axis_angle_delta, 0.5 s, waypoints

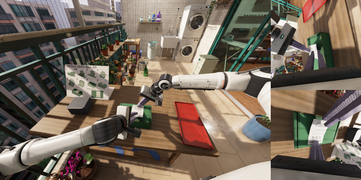R 538 -180 909, 35 35 -87, 37 80 47, 0. L 453 -122 930, 54 -54 -65, -60 29 -74, 14. Base. Head -18 38. Camera 151 -27 1364, 75 -24 -62, -31 -95 0

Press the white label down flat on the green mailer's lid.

right position: 0.0 -0.1 -0.2; rotation: -0.78 0.62 -0.12 0.4
left position: -1.8 2.9 3.0; rotation: 0.21 0.98 0.05 0.2; gripper: 1.9
base: 0.0 0.0 0.0
head: 0.1 0.0
